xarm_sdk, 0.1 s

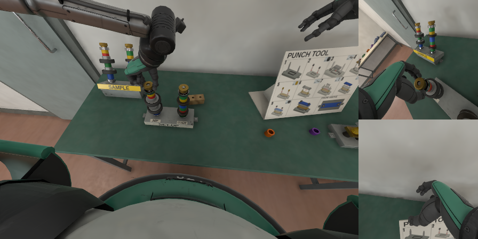R 659 -381 318, 9 50 -86, 98 -17 0, 70, tips 15 4 124, 24 89 125, 6 89 125, -10 40 66, -21 40 59. L 417 171 219, 1 -1 -100, -36 -93 0, 37, tips 15 -21 124, 24 -72 125, 7 -73 126, -10 -40 66, -22 -39 59. Base. Head 8 55. Camera 100 10 525, 52 8 -85, 14 -99 -1
right.set_servo_cartesian([658.8, -380.5, 317.6, 179.9, -30.2, 80.1])
right.set_gripper_position(619)
right.move_thumb(15.1, 4.4, 124.2)
right.move_index(24.1, 89.5, 125.1)
right.move_middle(5.9, 89.2, 125.1)
right.move_ring(-9.9, 40.2, 66.0)
right.move_little(-21.2, 39.5, 59.0)
left.set_servo_cartesian([416.9, 170.6, 219.0, 179.9, -0.5, -21.0])
left.set_gripper_position(327)
left.move_thumb(15.3, -20.8, 124.3)
left.move_index(23.6, -72.5, 125.2)
left.move_middle(6.9, -73.1, 125.8)
left.move_ring(-10.1, -40.1, 65.8)
left.move_little(-21.6, -38.7, 59.4)
base.move(0.0, 0.0, 0.0)
head.move(7.8, 54.7)

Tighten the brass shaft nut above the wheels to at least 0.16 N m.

right.set_servo_cartesian([658.5, -380.8, 316.8, 179.9, -30.3, 80.1])
right.move_thumb(15.1, 4.5, 124.2)
right.move_index(24.1, 89.6, 125.1)
right.move_middle(5.9, 89.1, 125.0)
right.move_ring(-9.9, 40.7, 65.5)
right.move_little(-21.7, 39.6, 58.2)
left.set_servo_cartesian([416.0, 170.5, 219.6, 180.2, 0.1, 5.5])
left.set_gripper_position(328)
left.move_thumb(15.2, -20.3, 124.7)
left.move_index(23.6, -72.3, 125.2)
left.move_middle(6.9, -73.0, 125.7)
left.move_ring(-10.1, -40.1, 65.4)
left.move_little(-21.4, -38.7, 59.4)
